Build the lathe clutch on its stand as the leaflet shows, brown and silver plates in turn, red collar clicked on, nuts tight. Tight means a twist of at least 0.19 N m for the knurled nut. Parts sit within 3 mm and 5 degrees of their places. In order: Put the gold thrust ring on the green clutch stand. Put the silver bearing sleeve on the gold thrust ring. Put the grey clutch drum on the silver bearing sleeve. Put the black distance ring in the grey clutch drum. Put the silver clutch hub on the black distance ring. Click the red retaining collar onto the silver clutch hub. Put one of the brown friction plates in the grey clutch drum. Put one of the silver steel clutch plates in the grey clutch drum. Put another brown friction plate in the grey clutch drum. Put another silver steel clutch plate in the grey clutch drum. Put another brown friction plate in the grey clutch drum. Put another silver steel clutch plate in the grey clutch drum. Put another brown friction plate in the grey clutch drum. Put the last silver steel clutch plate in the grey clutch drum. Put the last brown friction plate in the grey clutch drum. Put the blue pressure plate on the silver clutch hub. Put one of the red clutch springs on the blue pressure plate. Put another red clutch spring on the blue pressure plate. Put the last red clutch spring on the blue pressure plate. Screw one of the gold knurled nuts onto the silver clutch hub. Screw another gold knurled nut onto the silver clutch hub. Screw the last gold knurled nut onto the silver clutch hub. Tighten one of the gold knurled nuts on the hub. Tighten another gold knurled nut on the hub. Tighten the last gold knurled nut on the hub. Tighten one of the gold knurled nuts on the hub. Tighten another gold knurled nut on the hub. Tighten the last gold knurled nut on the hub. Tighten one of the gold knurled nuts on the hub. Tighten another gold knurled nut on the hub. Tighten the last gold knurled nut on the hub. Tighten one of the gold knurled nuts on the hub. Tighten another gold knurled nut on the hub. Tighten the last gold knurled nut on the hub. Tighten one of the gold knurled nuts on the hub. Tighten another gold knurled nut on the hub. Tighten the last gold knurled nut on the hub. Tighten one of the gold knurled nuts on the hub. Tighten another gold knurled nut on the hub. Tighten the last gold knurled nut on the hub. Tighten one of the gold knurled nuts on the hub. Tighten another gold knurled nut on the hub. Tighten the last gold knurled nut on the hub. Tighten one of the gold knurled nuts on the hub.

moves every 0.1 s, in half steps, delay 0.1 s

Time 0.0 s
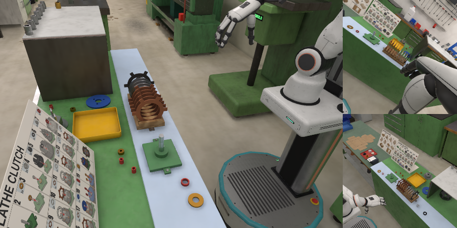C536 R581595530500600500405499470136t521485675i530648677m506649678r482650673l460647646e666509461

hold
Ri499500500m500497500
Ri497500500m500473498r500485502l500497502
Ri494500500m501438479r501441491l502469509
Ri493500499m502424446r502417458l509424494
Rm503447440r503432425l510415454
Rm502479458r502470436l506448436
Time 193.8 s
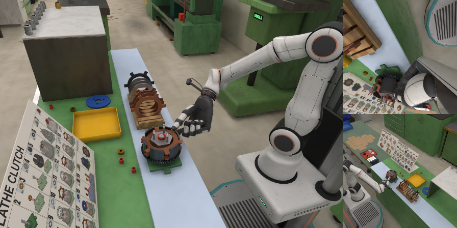C536 R508644423433493426510598482000t521556676i524574678m509564589r486561579l469560572e614555418

R503500503t500499500i499500500
R505500507t498499500i496501500
R510500509t500499500i499502500
R512498511t500499499i499502499
R513496513i500501499
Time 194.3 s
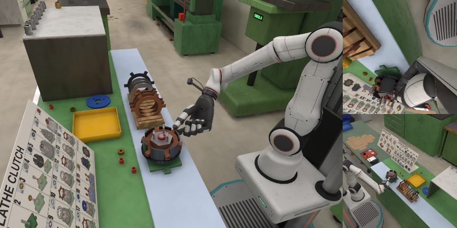C536 R510644424433493426510598482000t521553677i523577678m509564589r486561579l469560572e614555418

R516494516t500496500i499506500m500498504r500498503l501498503
R516492516i499507500m500499506r500498505l500498505
R510494509m500499511r501496507l501497508
R503498503i499502501m500499508r500498508l501498507
Ri500500501m500501505r500500506l501500504
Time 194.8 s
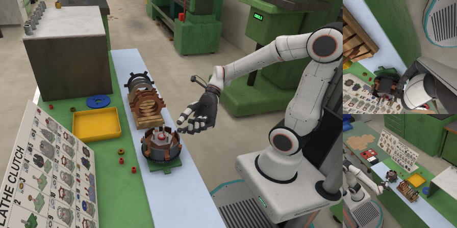C536 R513643428433493426510598482002t521549676i522584677m509562598r486557586l469556579e615555417

Rm500500503r500501505l501500502
Rm500500503r500500503l500500502
R504494505m500500503r500500503l500500502
R506488511504498499500m500500503r500500502l500500502
R503474522512494498500
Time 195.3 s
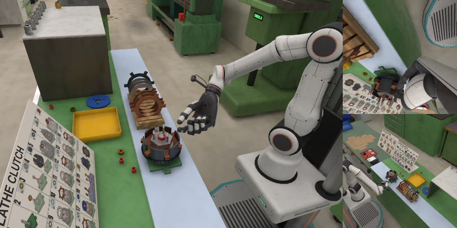C536 R514642428433493426510598482002t521549676i523584678m509562604r486558593l469556583e615555417

R496462531522490497500l501499501
R486450539535484496500
R475442545543480496500
R467438545547478494500
R464438544551478495500
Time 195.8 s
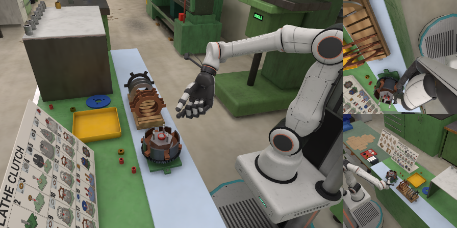C536 R511631438444519420515598513002t521549676i523584678m509562605r486558594l470555584e617555415

R463440545553478494500
R461442545551478495500
R458448544549478496500
R456454545551478495500
R452462546552478497500
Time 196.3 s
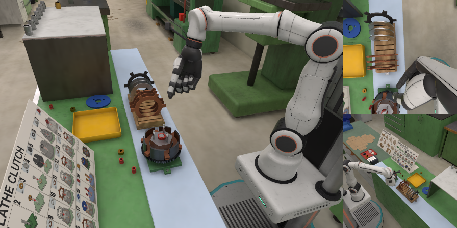C536 R502618451463560429512579560002t521549676i523584678m509562605r486558594l470555584e613555418

R449470547552478497500
R447480550551476495500
R446490552551476495500
R444498553551476495500
R444504553551476493500
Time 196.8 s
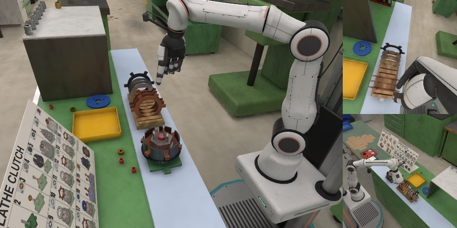C536 R489614467481589459498541591002t521549676i523584678m509562605r486558594l470555584e602556423

R444512553552474492500
R444518553551474493500
R449522549547476494500
R455528547543478496500
R466532535533484497500
